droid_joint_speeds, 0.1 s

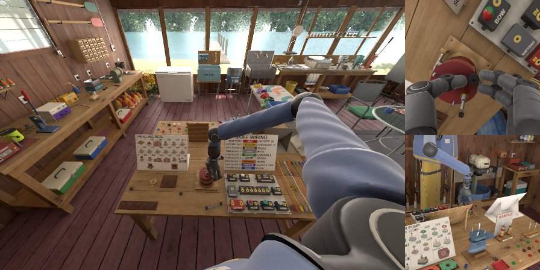R joints 85 50 -117 110 -62 -14 -39, 636 -313 103, 0 0 -100, -99 -13 0, 21, tips 0 -22 158, 15 21 160, -15 21 160. Torso joints 921. Base. Camera 137 -40 936, 72 -28 -63, -37 -93 0

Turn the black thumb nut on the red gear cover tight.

[0.10, -0.04, -0.15, 0.02, 0.10, 0.03, -1.73, 0.92, 0.000, 0.029, 0.000, 0.000, -0.037, 0.000, 0.000, -0.030, 0.000, -0.003, 0.000, 0.000, 0.00]
